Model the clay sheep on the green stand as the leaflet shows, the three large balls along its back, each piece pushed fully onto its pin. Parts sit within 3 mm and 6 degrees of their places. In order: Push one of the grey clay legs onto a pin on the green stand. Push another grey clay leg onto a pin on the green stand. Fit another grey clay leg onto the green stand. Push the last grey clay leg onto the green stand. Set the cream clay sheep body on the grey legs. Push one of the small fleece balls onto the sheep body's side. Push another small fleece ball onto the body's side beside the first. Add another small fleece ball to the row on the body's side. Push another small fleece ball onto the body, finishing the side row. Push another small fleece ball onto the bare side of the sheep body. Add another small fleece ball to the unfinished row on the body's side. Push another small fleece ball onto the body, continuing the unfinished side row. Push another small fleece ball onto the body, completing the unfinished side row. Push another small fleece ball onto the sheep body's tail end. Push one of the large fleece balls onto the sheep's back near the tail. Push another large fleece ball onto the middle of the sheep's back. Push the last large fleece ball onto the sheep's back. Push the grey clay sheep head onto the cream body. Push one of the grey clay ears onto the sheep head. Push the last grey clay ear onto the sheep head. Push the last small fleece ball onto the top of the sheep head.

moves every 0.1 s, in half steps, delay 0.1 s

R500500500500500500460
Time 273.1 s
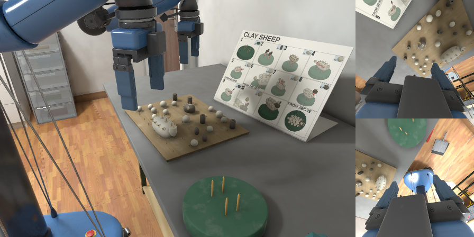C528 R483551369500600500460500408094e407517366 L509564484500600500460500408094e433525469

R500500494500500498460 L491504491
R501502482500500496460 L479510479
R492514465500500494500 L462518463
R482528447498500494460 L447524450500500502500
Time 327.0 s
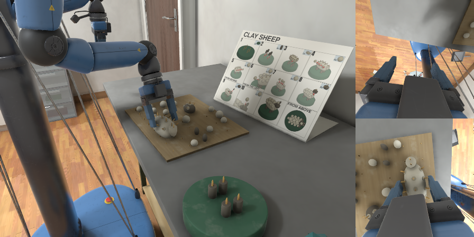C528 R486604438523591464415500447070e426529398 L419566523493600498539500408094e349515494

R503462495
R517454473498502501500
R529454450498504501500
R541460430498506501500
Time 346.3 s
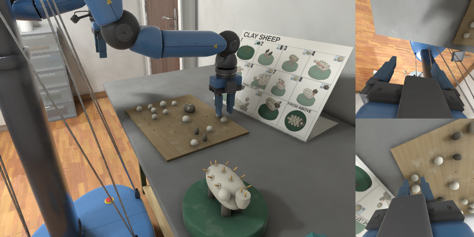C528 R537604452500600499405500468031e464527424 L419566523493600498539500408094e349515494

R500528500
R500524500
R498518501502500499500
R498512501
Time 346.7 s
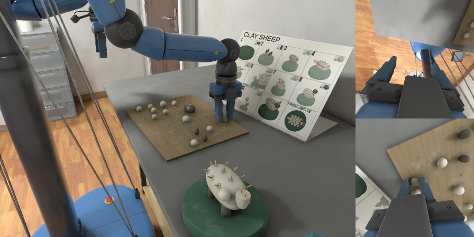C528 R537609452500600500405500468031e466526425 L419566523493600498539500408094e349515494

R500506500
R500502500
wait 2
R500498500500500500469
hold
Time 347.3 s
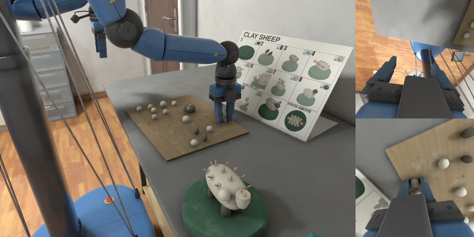C528 R537610452500600500405500468031e466526425 L419566523493600498539500408094e349515494

R500500500
hold
hold
hold
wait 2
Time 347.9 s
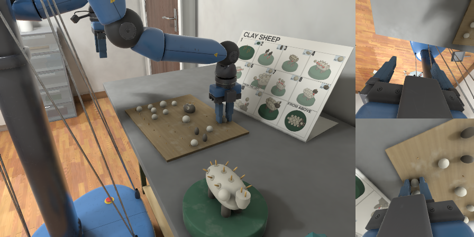C528 R537610452500600500405500468021e466526425 L419566523493600498539500408094e349515494

hold
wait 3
R499480498
R498462494
R494456471503500495500
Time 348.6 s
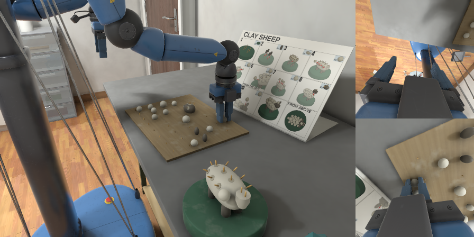C528 R537607452500600501405501468020e464527424 L419566523493600498539500408094e349515494

R490456446507500489500
R485462422510502487500
R483470407512502483500
R481474404512502480500
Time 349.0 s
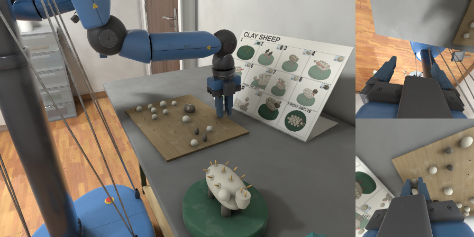C528 R534598439509599507406510469020e450530416 L419567523493600498539500408094e349515494

R482476403512502480500
R482478403510502481500
R484476405510502481500
R484476405510502481500
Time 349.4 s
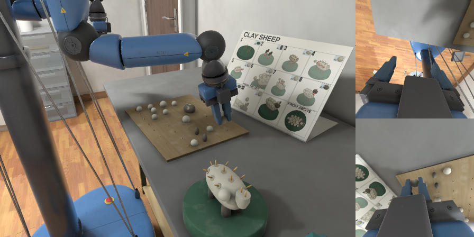C528 R530593418524596516408527472020e436531414 L419566523493600498539500408094e349515494

R482476403510502481500
R481476402512502480500
R480476403512502480500
R476474405510502481500
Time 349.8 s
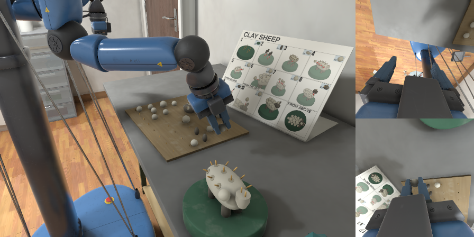C528 R526587396538589525413544476020e432531417 L419566523493600498539500408094e349515494

R471474408510502481500
R466474409511504478500
R463476408509504477500
R463480408509504477500
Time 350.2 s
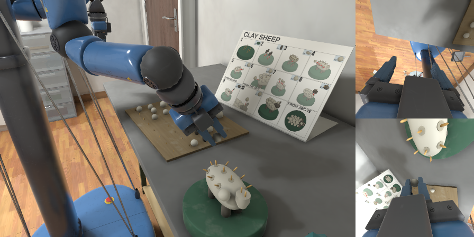C528 R519581376553579531421559482020e436531417 L419566523493600498539500408094e349515494

R468488407511504478500
R473500408511504478500
R477510413509504480500
R485516425506504482500
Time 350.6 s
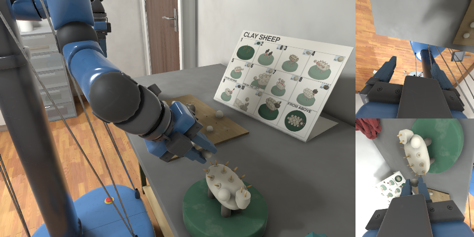C528 R512580356567566535433573490020e442531406 L419566523494600498539500408094e349515493

R493518441506504485500
R504518463505502491500
R512518483502502496500
hold
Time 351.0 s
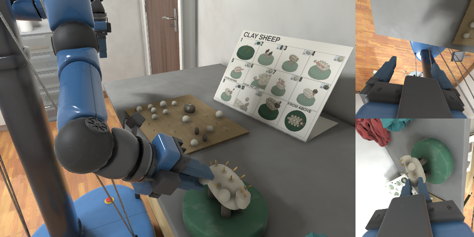C528 R512584345573557536440580494020e444529396 L419566523494600498539500408094e349515494

R503502500
hold
R500500500
hold
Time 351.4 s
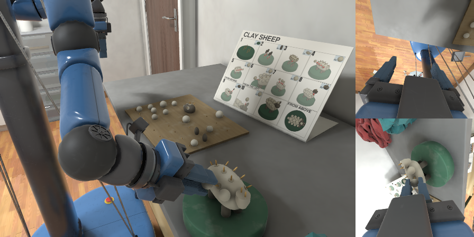C528 R513585345574557536440580494020e444529396 L419567523493600498539500408094e349515494

R504504502502500499500
R511506504
R512506505502498499500
R512508505
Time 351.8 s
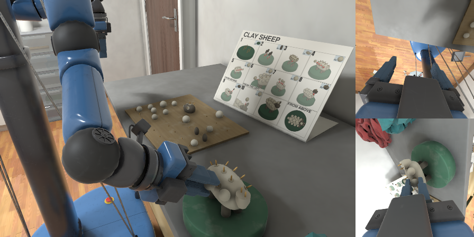C528 R514586345574556537441581495020e445529396 L419566523493600498539500408094e349515494

R509508505
R508506504
R508506504
R507506505
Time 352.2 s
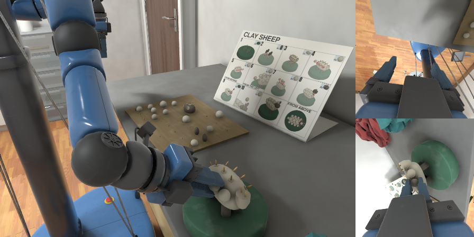C528 R517587346574556537441581495020e446529395 L419566523493600498539500408094e349515494

hold
R501502502
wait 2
R501502502500500500510
R501502502500500500507
hold
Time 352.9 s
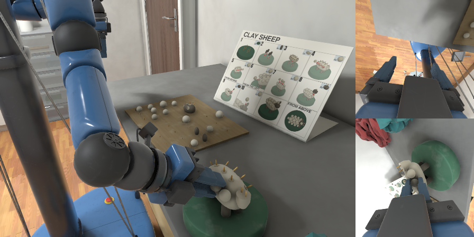C528 R517588346574556537441581495022e446529395 L418567523494600498539500408094e349515494

hold
hold
hold
hold
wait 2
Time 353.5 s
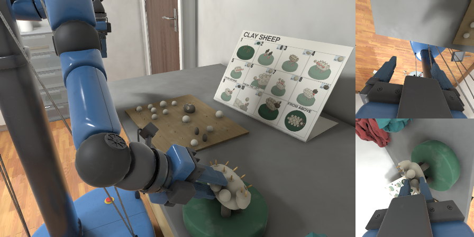C528 R517588347574556537441581495027e446529395 L419566523493600498539500408094e349515494

R485488497498500501504
R470480501498500504500
R466482528496496514500
R470486561493492524500
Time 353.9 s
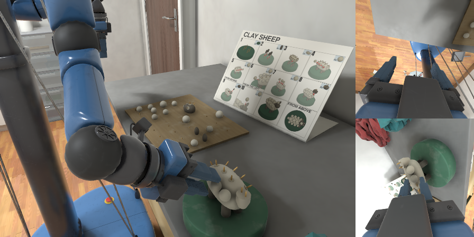C528 R512585349571560537437578493032e444530400 L419566523493600498539500408094e349515494

R479494587491492530500
R489504600490490535500
R506512601490488535500
R520516600490490532500
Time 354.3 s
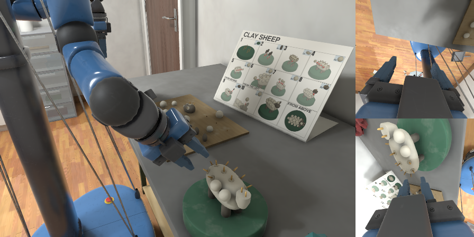C528 R510585369550579536421559482031e437531416 L419567523493600498539500408094e349515494

R527518599491490530500
R528518596491490530500
R523518597489490527500
R516516601489490525500
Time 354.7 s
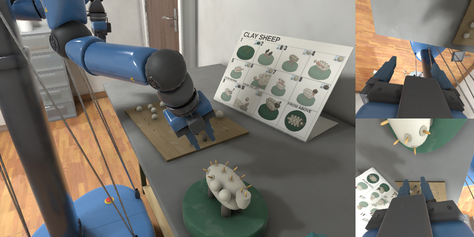C528 R515589391528591531411537472031e433531418 L419566523493600498539500408094e349515494

R506514604489492522500
R496514605490494519500
R483512602490494516500
R472510598490494513500
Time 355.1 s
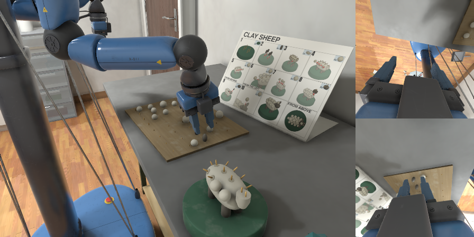C528 R514592414512597523409520464031e429531416 L419567523493600498539500408094e349515494

R460510596492494509500
R447510593492494506500
R442508590491496505500
R439508586491496505500
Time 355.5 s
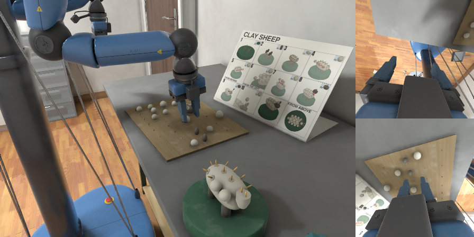C528 R503594434506599515409512460031e422530411 L419566523493600498539500408094e349515494

R439508586493496504500
R438508588493496504500
R438508588493496504500
R436508586494496505500
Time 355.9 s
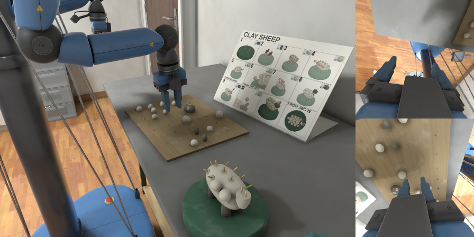C528 R490596453504600507410507456031e423529403 L419566523493600498539500408094e349515494

R439510584494494505500
R444512580494494505500
R451516569494496505500
R461520556495498504500
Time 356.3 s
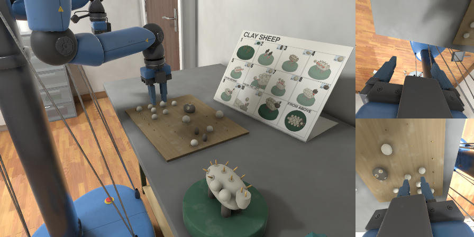C528 R478598470502600501412502453031e431530404 L419566523493600498539500408094e349515494

R474524537497498503500
R485524520
R495514509500500503500
hold
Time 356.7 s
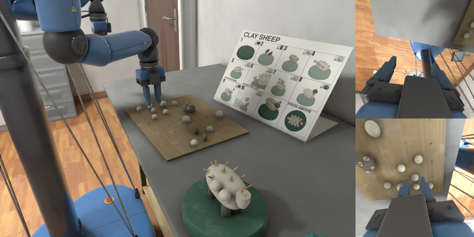C528 R474603476501600499412500452031e435531407 L419566523493600498539500408094e349515494

hold
hold
R499514498
R499528498
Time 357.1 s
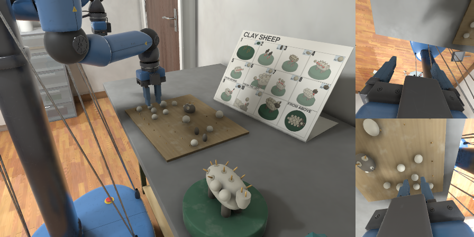C528 R474604475500600499412500452031e435531407 L419566523493600498539500408094e349515494

R500530500503500500500
R500526500
R499520498
R500512500
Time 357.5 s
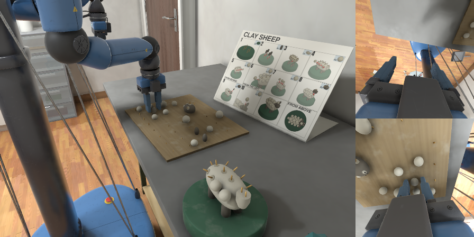C528 R474610475500600500412500452031e435531408 L419566523493600498539500408094e349515494

hold
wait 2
R500500500500500500469
hold
hold
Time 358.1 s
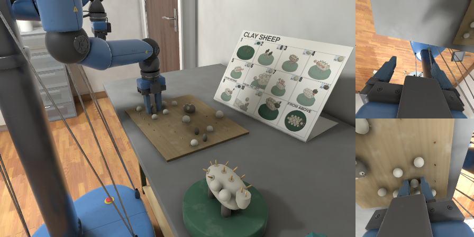C528 R474611475500600500412500452031e435531408 L419566523493600498539500408094e349515494

hold
hold
hold
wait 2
R502480499
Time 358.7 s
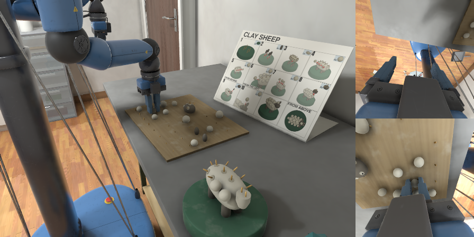C528 R474611475500600500412500452021e435531408 L419566523493600498539500408094e349515494

R505462493
R521458469502500499500
R539464447505502496500
R554474430507502496500
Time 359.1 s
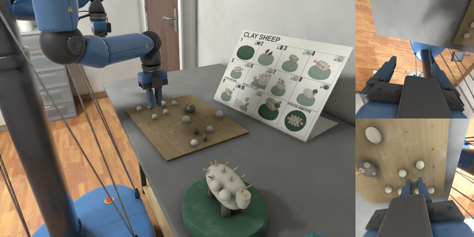C528 R478602469501600503412502453021e431530404 L419567523493600498539500408094e349515494

R561484416506502495500
R564490414508502494500
R564492414508502494500
R565492413508502494500
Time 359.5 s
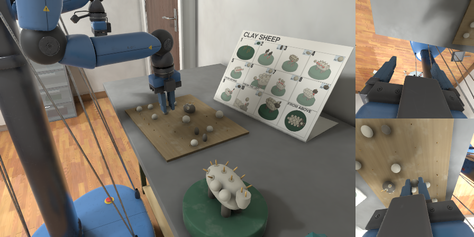C528 R492599451504599510411508454021e422529404 L419566523494600498539500408094e349515494

R567492414506502492500
R567492414506502492500
R565494413506502495500
R563492409508502494500
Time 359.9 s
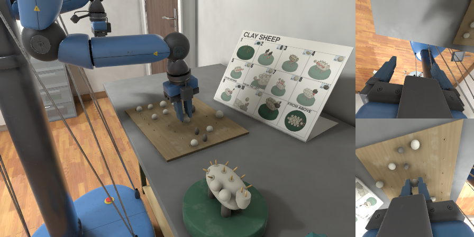C528 R506597432509598516411515456021e423530412 L419566523494600498539500408094e349515494

R559492408508502491500
R549490405508502488500
R537488400507504486500
R523484396507504484500
